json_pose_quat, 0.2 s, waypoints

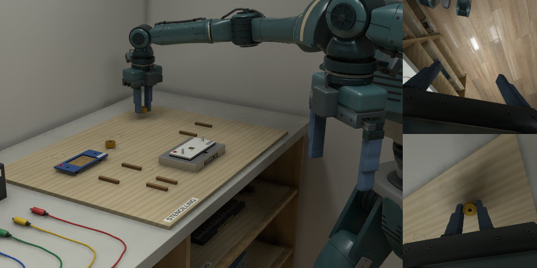R 339 -723 40, 0 -1 -100, -92 -39 1, 25. L 342 238 245, 0 0 -100, 0 100 0, 110. Base. Camera 819 887 567, -36 -87 -34, -93 37 2
{"right": {"position": [0.339, -0.723, 0.040], "rotation": [0.006, 0.834, -0.552, 0.001], "gripper": 0.025}, "left": {"position": [0.342, 0.238, 0.245], "rotation": [0.000, 0.001, -1.000, 0.000], "gripper": 0.110}, "base": [0.000, 0.000, 0.000]}

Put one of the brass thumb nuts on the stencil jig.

{"right": {"position": [0.341, -0.692, 0.073], "rotation": [0.006, 0.868, -0.497, 0.002], "gripper": 0.015}}
